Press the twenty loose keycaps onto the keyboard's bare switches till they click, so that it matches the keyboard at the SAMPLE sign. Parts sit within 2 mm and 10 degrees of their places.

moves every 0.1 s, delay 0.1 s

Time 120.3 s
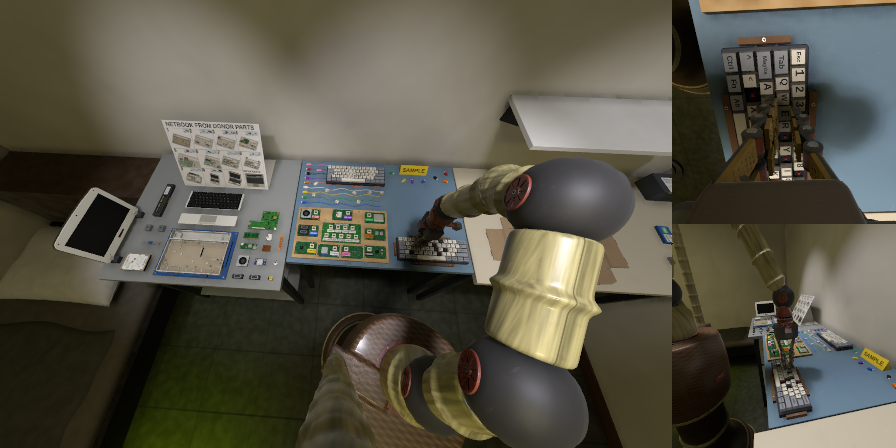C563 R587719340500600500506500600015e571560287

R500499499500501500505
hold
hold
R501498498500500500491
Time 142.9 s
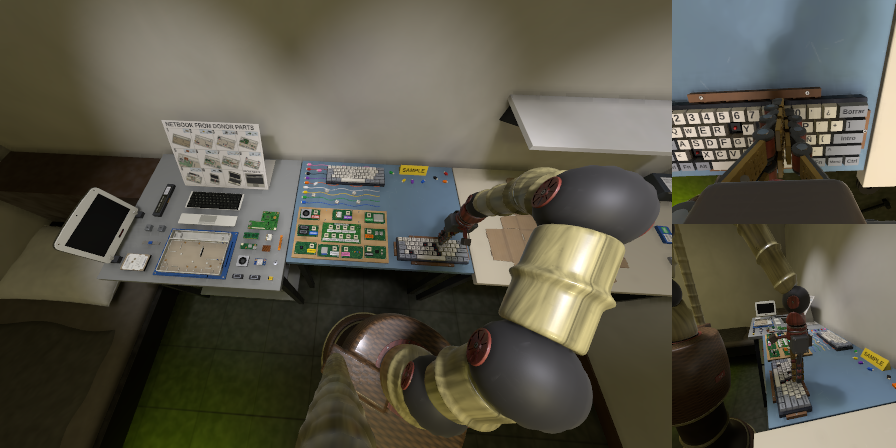C563 R613720343500600500600500494000e585565289

R500509499
hold
hold
R500501498
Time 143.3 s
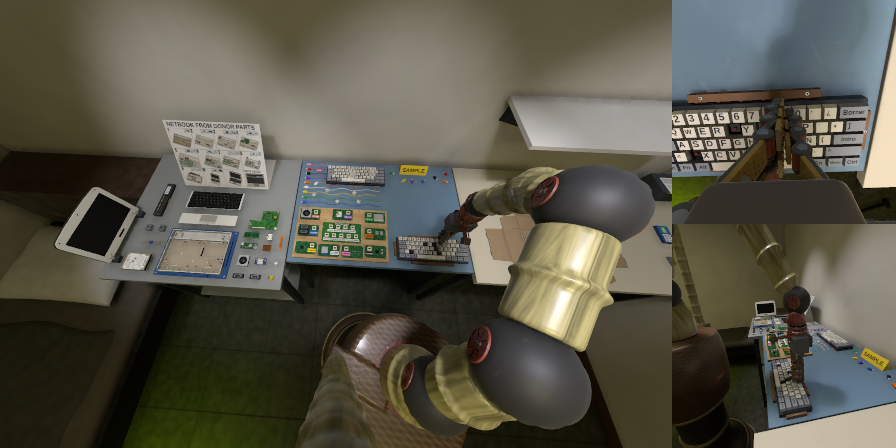C563 R614720344499600499600501494000e586566291

R500494498501500499520
R498489499
R495485501501501500500
R490484504
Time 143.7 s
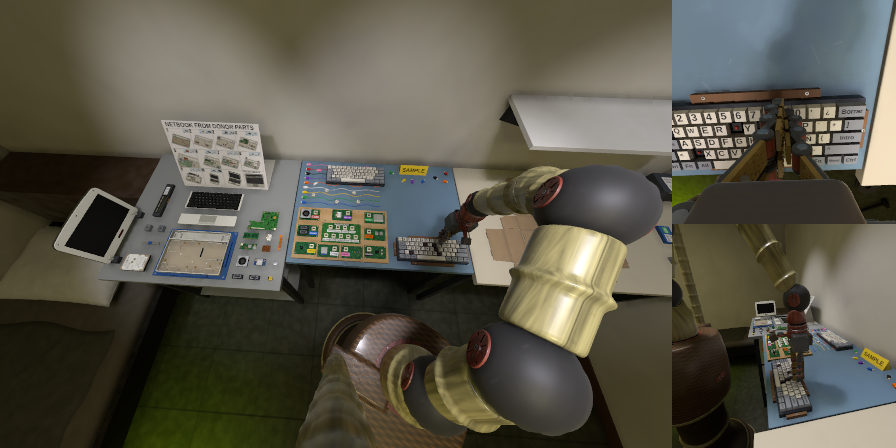C563 R612717343500600500600500493000e583563287

R483485508500502500500
R473489516500503500500
R464493522500503500500
R457496526500503501500
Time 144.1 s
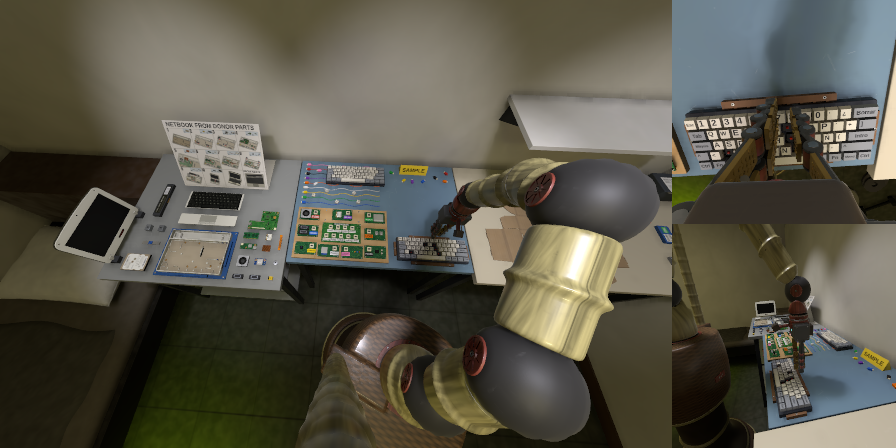C563 R601713350500600500599500490024e577561289

R452497530500504501500
R450498531500504501500
R448498531500504501500
R448498531501504501500
